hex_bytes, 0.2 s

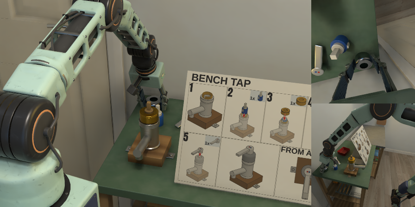R -23 892 1392, 10 92 37, -96 -1 28, 58. Base. Camera 918, -1 54 84, 100 2 0

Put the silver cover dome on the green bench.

800800800800800800736800800800
